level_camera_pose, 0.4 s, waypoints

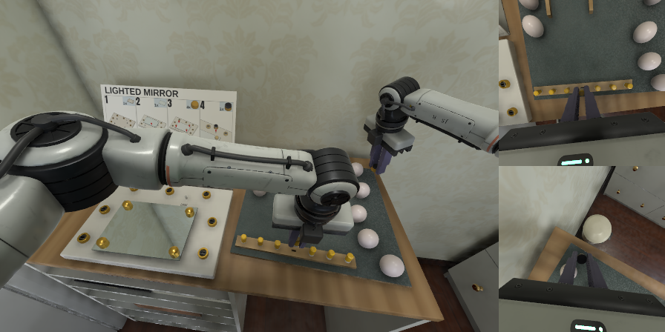R 408 463 475, 25 97 6, 22 1 -97, 23. L 109 457 223, 2 99 14, 99 0 -12, 13. Base. Head -11 44. Camera 1346, 0 70 72, 100 0 0
R602616369525597506522501403023 L527614306502599514599500488013 B500500500 E500500

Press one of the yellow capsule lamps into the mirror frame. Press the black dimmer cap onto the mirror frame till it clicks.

R591605367525596509533500406000 L518602306501599513599500488000
